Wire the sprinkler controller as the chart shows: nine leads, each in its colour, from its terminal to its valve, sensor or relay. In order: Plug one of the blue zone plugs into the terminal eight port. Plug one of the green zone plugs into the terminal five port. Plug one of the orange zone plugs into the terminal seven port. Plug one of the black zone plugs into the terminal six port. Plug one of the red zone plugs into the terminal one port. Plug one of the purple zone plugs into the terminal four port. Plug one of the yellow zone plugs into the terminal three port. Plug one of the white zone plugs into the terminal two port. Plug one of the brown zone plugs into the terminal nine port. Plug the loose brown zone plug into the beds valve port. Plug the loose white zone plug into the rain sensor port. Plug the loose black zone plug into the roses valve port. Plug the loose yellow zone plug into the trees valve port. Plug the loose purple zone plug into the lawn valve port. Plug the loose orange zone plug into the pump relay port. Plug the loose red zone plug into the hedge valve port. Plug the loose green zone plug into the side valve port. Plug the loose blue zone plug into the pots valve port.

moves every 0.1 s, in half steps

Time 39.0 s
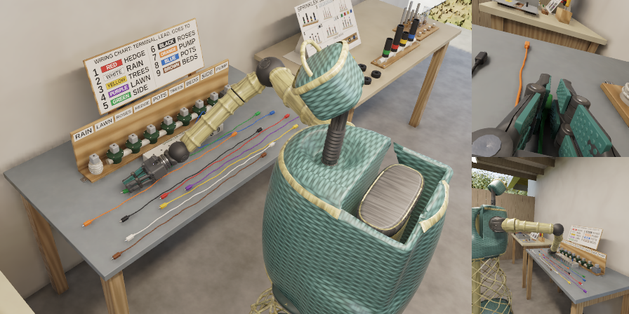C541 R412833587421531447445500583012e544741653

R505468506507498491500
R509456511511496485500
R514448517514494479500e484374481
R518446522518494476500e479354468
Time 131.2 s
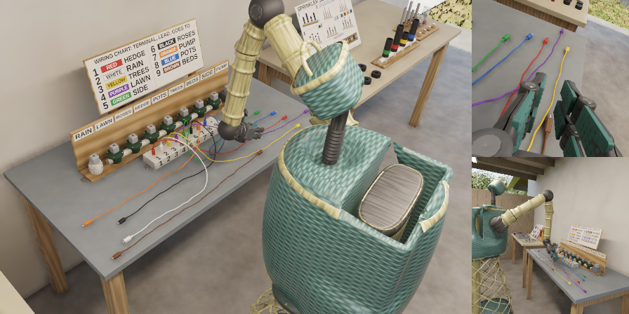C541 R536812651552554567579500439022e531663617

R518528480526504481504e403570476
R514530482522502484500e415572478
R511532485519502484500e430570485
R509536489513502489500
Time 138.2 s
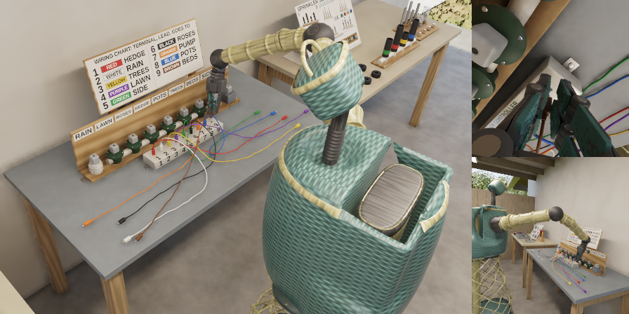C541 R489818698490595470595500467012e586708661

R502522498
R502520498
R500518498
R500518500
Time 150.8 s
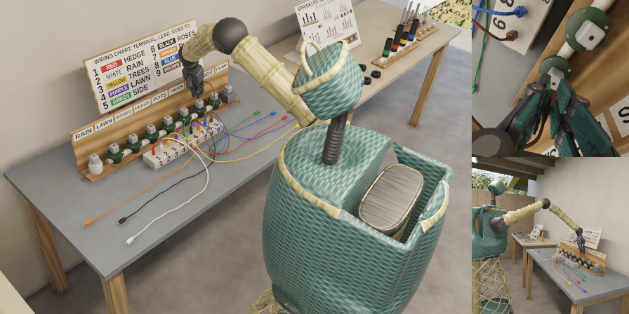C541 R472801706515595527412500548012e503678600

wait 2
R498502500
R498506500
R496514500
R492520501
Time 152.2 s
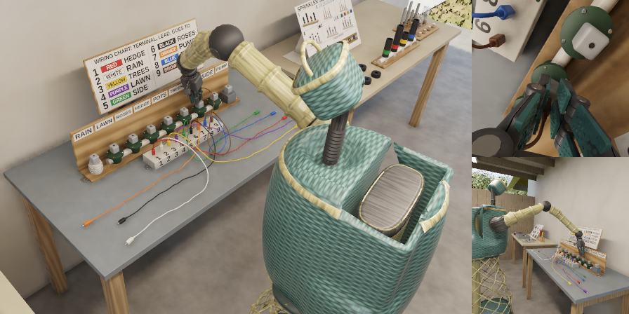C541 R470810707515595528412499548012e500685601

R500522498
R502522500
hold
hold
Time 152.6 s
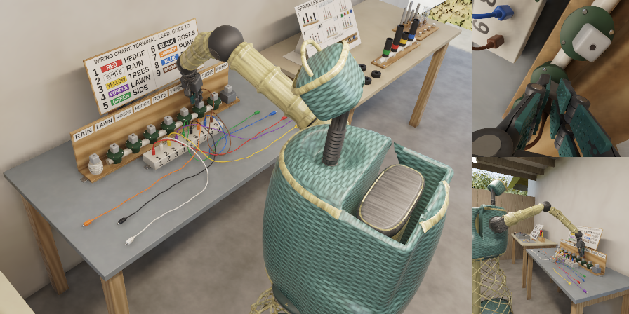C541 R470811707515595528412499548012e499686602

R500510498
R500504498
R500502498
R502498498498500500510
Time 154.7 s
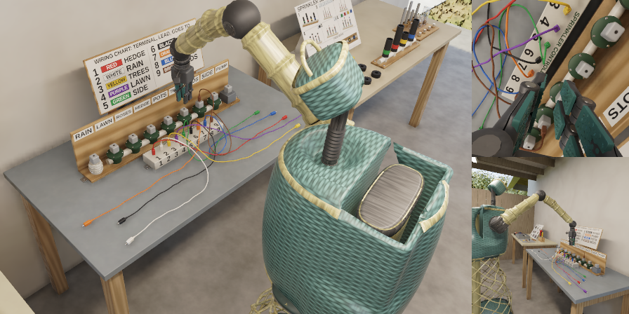C541 R458786671502600504413500550022e511657587

R473504388473502515500
R473508390473502515500
R473510390475502515500
R473512388475502515500
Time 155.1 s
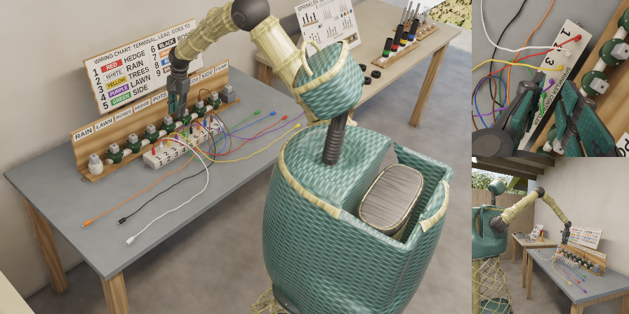C541 R452787647491599486414500551025e517651587

R473512388473502515500
R473514390473502515500
R475518392475502515500
R475518392475502515500
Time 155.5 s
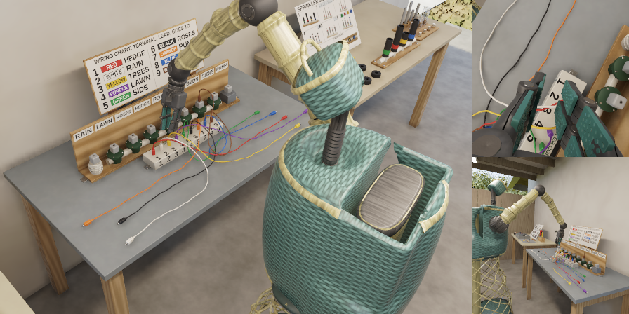C541 R447790627482594472415500552025e523649591

R473520390475502515500
R473520390475502515500
R475524392475502515500
R475524394475502515500
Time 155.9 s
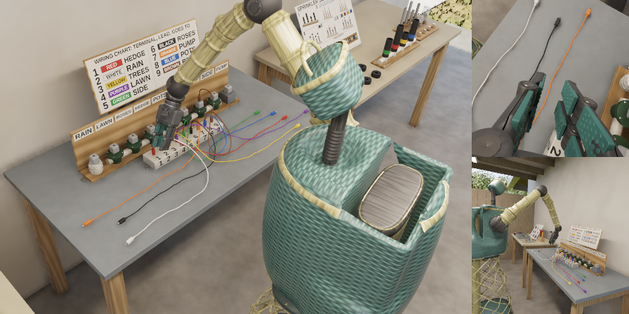C541 R441795600472585455415500553025e526651599

R475526392476502517500
R473528392476502517500
R475530394476502517500
R476530396476504517503
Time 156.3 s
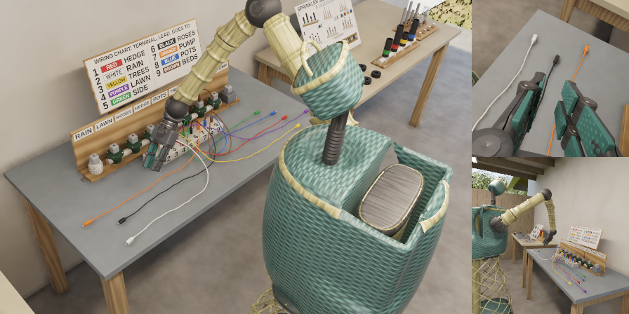C541 R435800577462572442416500554025e528662613

R476532396475504515503
R476536396476502517500
R476538396476502517500
R478540400476502517500e493646573
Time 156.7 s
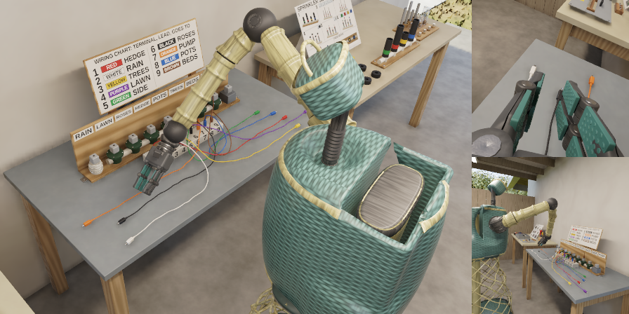C541 R430808555454557432417500556028e528685630

R478544402476502517500e481642550
R478548404476504517500e471640531
R479554412477504514500e470644521
R482558423481502514500
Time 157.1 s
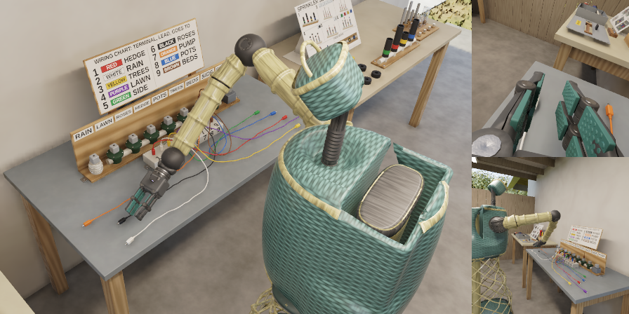C541 R426816537449542425418500557028e521713637

R488554445485502512500
R493546467489502507500
R496532482
R499520492
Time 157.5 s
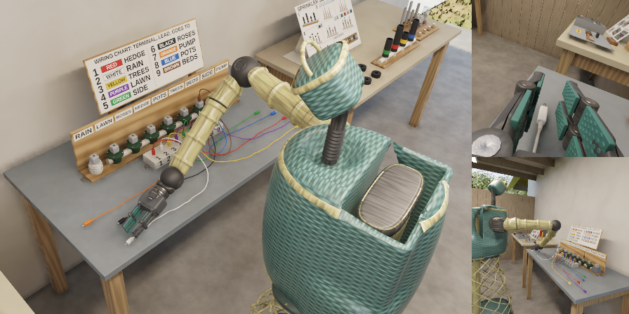C541 R423826527446531422418500557028e519734638

R500510498
hold
hold
hold
R500504500
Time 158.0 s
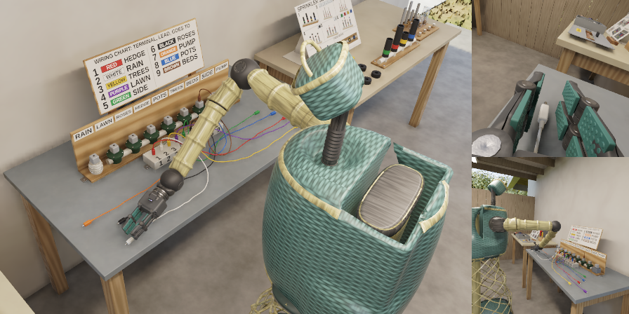C541 R423828526446531422418500557028e519736639

R500508502
R500512500
R500514500500502500500
R500516500
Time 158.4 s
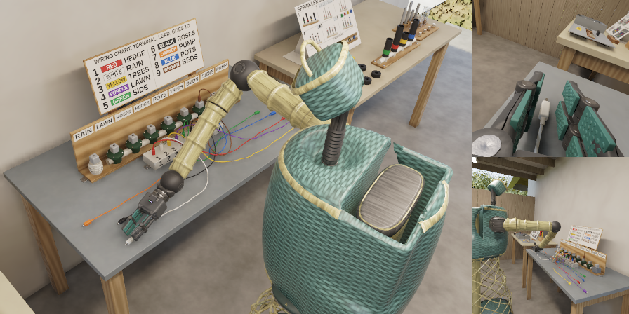C541 R423831526445531422418500558028e519738639

R500516500
R500510500
R500506500
hold
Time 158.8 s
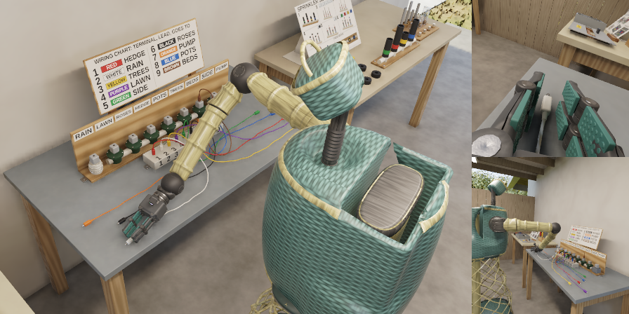C541 R423833526445531423419500558028e519740639

R500502500500500500472
hold
R500500498
hold
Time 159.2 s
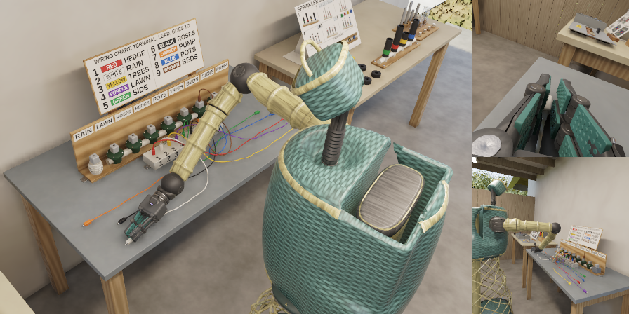C541 R423833526445531423419500558012e519740639

hold
hold
R500492500
R500480502504500498500
R499460506509498493500
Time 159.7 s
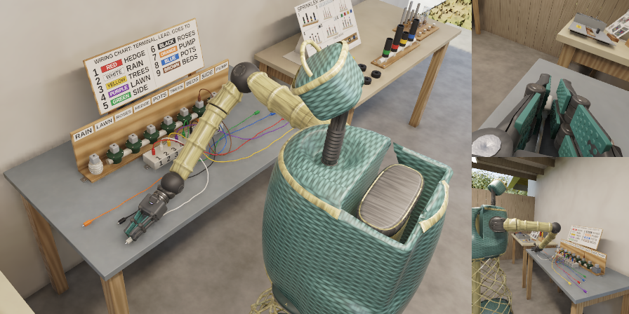C541 R423831527445532423419500558012e520738639

R495440509515498490500
R491432513521498486500e485372471
R489428515522498484500e484354457
R488430521522498484500e477336434
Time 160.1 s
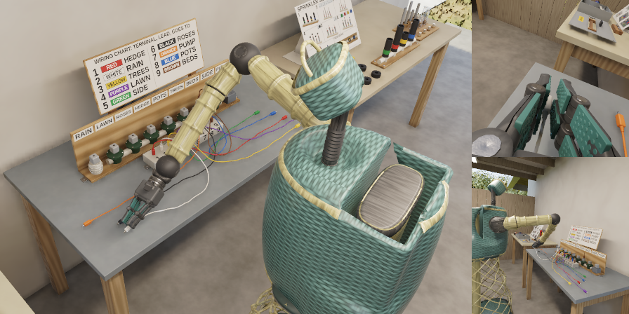C541 R422818530449546427418500557012e517714634

R482434526523498486500e473328410
R479438528524496483500e473330390
R474440537526496481500e475336370
R469438547528498481500e477348354
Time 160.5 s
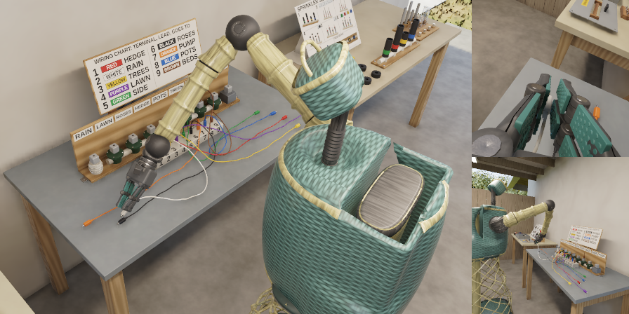C541 R418806535456561434417500556012e513679613

R463436556530498481500e481368347
R458438562532498479500e480394341
R453444569534498479500
R449452573534496479500
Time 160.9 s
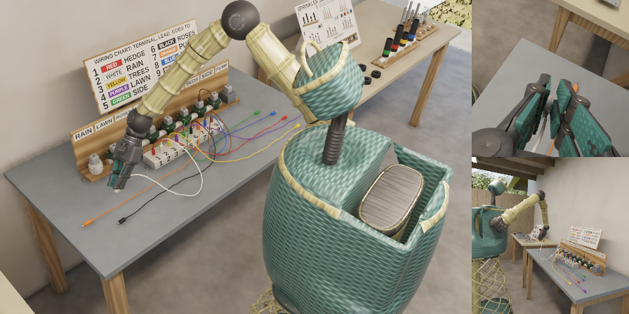C541 R409791550469581451416500554012e509657581

R445456576534496479500
R443462578534498479500e460506403
R444468580534498481500e463524453
R444476586534498481500e462538486
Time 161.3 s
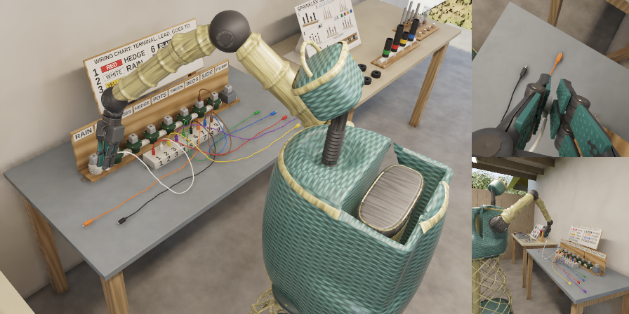C541 R399783564482593469415501553012e501656561

R442484584534496481500e458552502
R440492584534496481500e455566513
R440500584534498481500e452578521
R442510584534498481500e450592525
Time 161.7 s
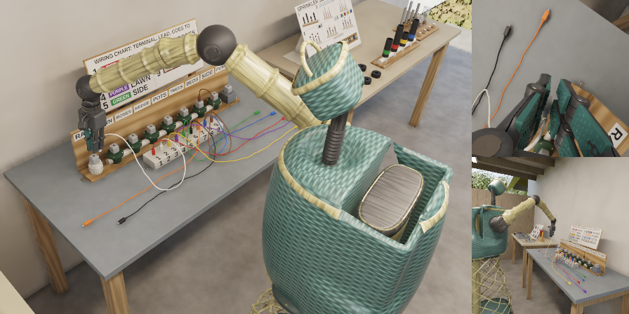C541 R385780584498600495414501550012e491670564

R444522582534496482500e448606527
R449536575534496482500e448618525
R458548562531498485500e451618513
R470558545525498487500e460606504
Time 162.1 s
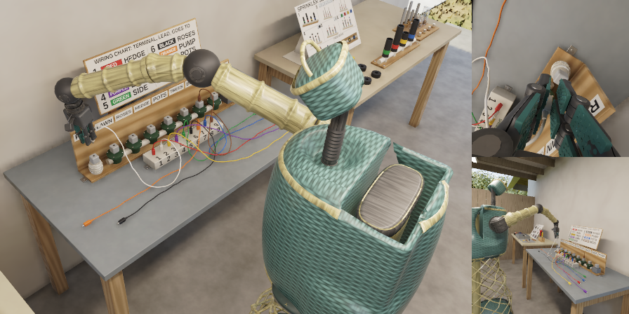C541 R374786601511598518413501549012e481694569

R485562528519498492500e472580499
R497558510512498495500
R504548500
R506532495502500500500
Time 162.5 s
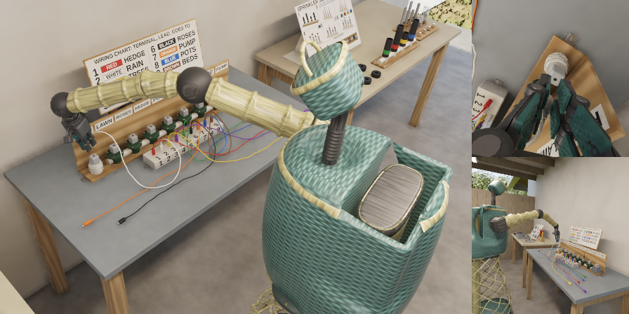C541 R373798605515595526412501548012e476706569

R504518496
hold
hold
R500500500
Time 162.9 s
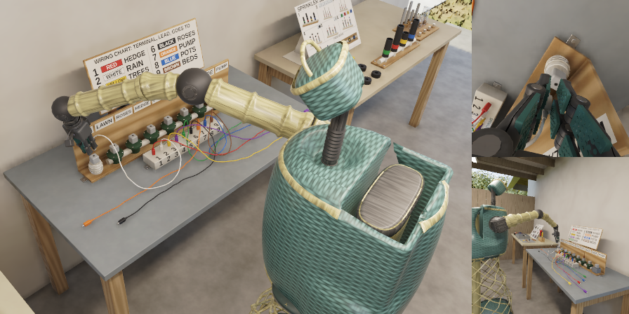C541 R373801604515595527413500549012e476706568

hold
hold
R498504502
R494508505
R492516505
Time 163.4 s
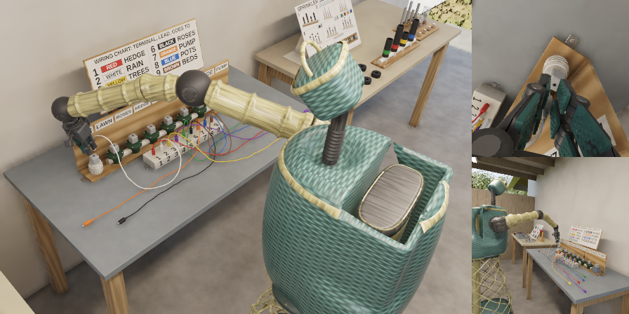C541 R372802605515595527413500549012e476708569

R490520505
R492522505
R494522505
R498522502
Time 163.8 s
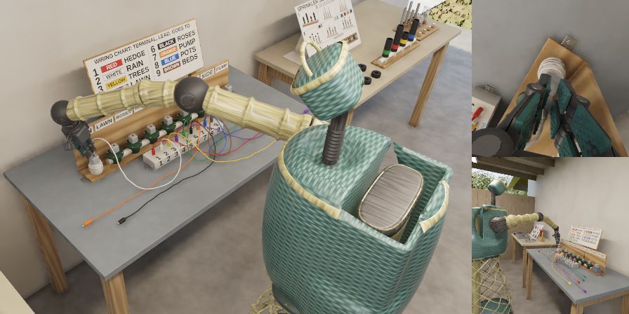C541 R371807606515595527413501549012e474714569

R500520500
R500518500
R500520498
R500522498
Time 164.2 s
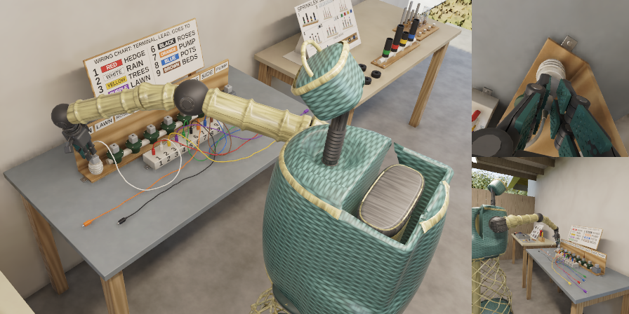C541 R371809606515595528413500549012e474717568

R500524500
R500524500
R500520500
hold
hold
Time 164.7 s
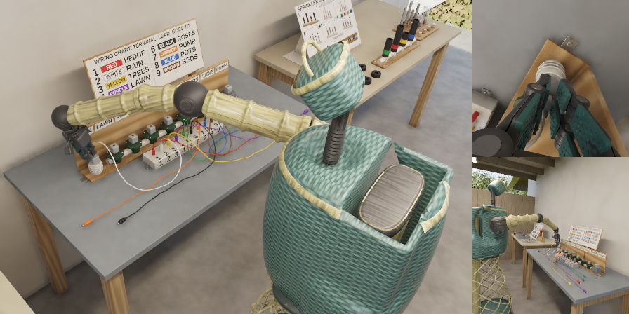C541 R371810606515595528413500549012e474718568

R500510498
R500504498
R500500498
R500498498498500500510
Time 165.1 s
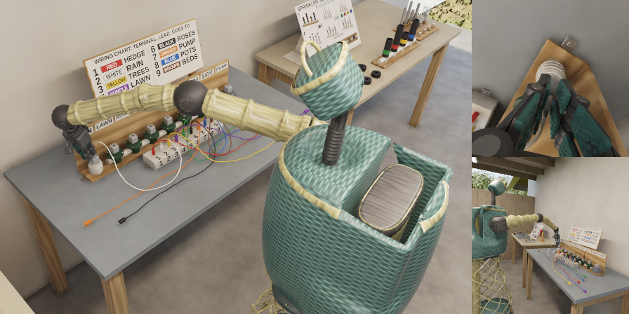C541 R371810606515595527413500549012e474718568

hold
hold
hold
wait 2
R500488496
